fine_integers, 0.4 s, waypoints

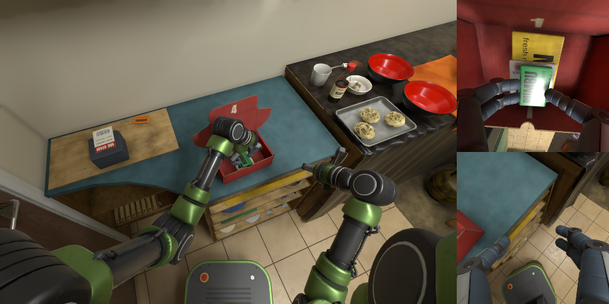R 432 -314 132, 49 -21 -85, -39 -92 0, 73, tips 0 -46 146, 12 44 147, -12 44 146. L 537 -62 47, -1 1 -100, 42 -91 -1, 33, tips 0 25 129, 12 -25 130, -12 -25 131. Base. Head 0 57. Camera 103 -1 778, 54 0 -84, 0 -100 0
43164,-31407,13248,28572,-5846,8183,7329,0,-4597,14550,1151,4445,14679,-1152,4441,14643,53702,-6189,4710,-30523,-6804,32,3330,0,2541,12884,1152,-2499,13042,-1151,-2501,13056,0,0,0,-12,10000

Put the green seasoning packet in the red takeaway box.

43183,-31441,13235,28567,-5845,8186,7362,0,-4575,14548,1152,4450,14674,-1152,4474,14644,53731,-6194,4041,-30555,-6819,-44,1851,0,2053,12687,1151,-2193,12941,-1151,-2195,12956,3,-10,1,-10,10005
